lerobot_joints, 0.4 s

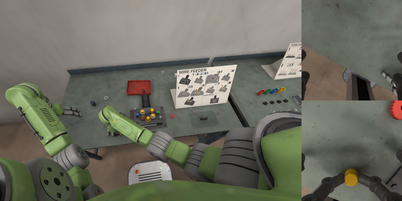R joints -50 10 34 45 146 107 -104, 386 169 21, 0 0 -100, 49 -87 0, 126, tips 18 -75 146, 18 72 147, -18 15 144, -18 -17 145. L joints 34 -19 81 51 120 148 -155, 419 424 205, 0 0 -100, 49 -87 0, 126, tips 18 74 147, 18 -74 147, -18 -74 147, -18 74 147. Torso joints 843. Base. Head -8 58. Camera 101 -7 825, 52 -8 -85, -14 -99 0
{"right_j1.pos": -50.0, "right_j2.pos": 9.7, "right_j3.pos": 34.3, "right_j4.pos": 44.5, "right_j5.pos": 145.9, "right_j6.pos": 107.4, "right_j7.pos": -103.9, "right_grip.pos": 100, "right_thumb_x.pos": 18.3, "right_thumb_y.pos": -75.2, "right_thumb_z.pos": 146.2, "right_index_x.pos": 18.4, "right_index_y.pos": 72.5, "right_index_z.pos": 146.8, "right_middle_x.pos": -18.4, "right_middle_y.pos": 15.1, "right_middle_z.pos": 144.5, "right_ring_x.pos": -18.4, "right_ring_y.pos": -17.1, "right_ring_z.pos": 145.3, "left_j1.pos": 33.7, "left_j2.pos": -19.5, "left_j3.pos": 81.4, "left_j4.pos": 50.9, "left_j5.pos": 119.9, "left_j6.pos": 147.9, "left_j7.pos": -154.6, "left_grip.pos": 100, "left_thumb_x.pos": 18.4, "left_thumb_y.pos": 74.0, "left_thumb_z.pos": 146.6, "left_index_x.pos": 18.4, "left_index_y.pos": -74.1, "left_index_z.pos": 146.5, "left_middle_x.pos": -18.4, "left_middle_y.pos": -74.1, "left_middle_z.pos": 146.5, "left_ring_x.pos": -18.4, "left_ring_y.pos": 74.1, "left_ring_z.pos": 146.5, "t1.pos": 842.8, "forward.pos": 0.0, "left.pos": 0.0, "turn_left.pos": 0.0, "pan.pos": -8.1, "tilt.pos": 58.0}

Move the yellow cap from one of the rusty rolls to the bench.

{"right_j1.pos": -50.1, "right_j2.pos": 10.0, "right_j3.pos": 33.8, "right_j4.pos": 44.3, "right_j5.pos": 146.2, "right_j6.pos": 106.7, "right_j7.pos": -103.5, "right_grip.pos": 100, "right_thumb_x.pos": 18.3, "right_thumb_y.pos": -74.8, "right_thumb_z.pos": 146.1, "right_index_x.pos": 18.4, "right_index_y.pos": 72.4, "right_index_z.pos": 146.9, "right_middle_x.pos": -18.4, "right_middle_y.pos": -3.1, "right_middle_z.pos": 136.6, "right_ring_x.pos": -18.4, "right_ring_y.pos": 1.9, "right_ring_z.pos": 137.3, "left_j1.pos": 33.7, "left_j2.pos": -19.5, "left_j3.pos": 81.4, "left_j4.pos": 50.9, "left_j5.pos": 119.9, "left_j6.pos": 147.9, "left_j7.pos": -154.6, "left_grip.pos": 100, "left_thumb_x.pos": 18.4, "left_thumb_y.pos": 74.0, "left_thumb_z.pos": 146.6, "left_index_x.pos": 18.4, "left_index_y.pos": -74.1, "left_index_z.pos": 146.5, "left_middle_x.pos": -18.4, "left_middle_y.pos": -74.1, "left_middle_z.pos": 146.5, "left_ring_x.pos": -18.4, "left_ring_y.pos": 74.1, "left_ring_z.pos": 146.5, "t1.pos": 842.8, "forward.pos": 0.1, "left.pos": 0.0, "turn_left.pos": 0.0, "pan.pos": -8.2, "tilt.pos": 57.8}
